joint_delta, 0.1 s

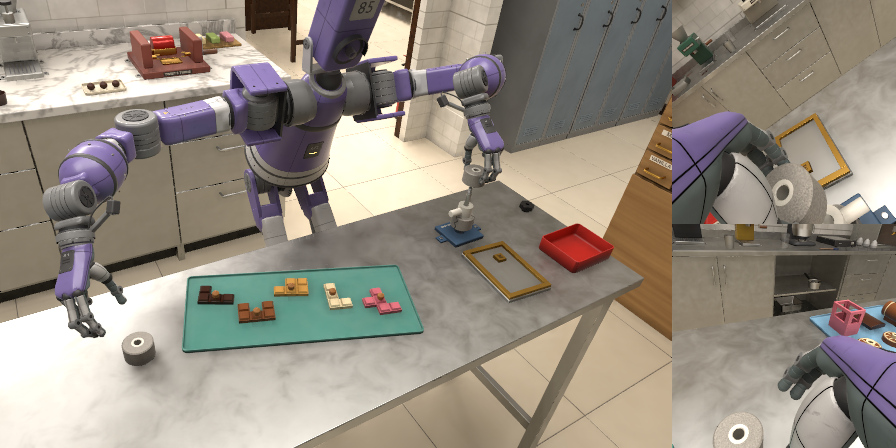R joints 109 88 -78 57 111 -49 10, 493 -667 95, 30 36 -88, 76 -65 0, 70, tips 15 4 124, 24 89 126, 7 89 125, -10 40 67. L joints 148 67 -96 125 79 -81 59, 479 225 191, 0 0 -100, -100 0 0, 49, tips 15 -15 124, 24 -79 125, 5 -78 125, -10 -41 58. Torso joints 379. Base. Camera 1281 -691 833, -68 44 -58, 49 87 8

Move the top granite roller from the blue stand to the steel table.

R500501500502499500502500t500500500i500500500m500501500r500500500 L507539517478522490436486t504455484i498526494m500523492r500499498 B500500500
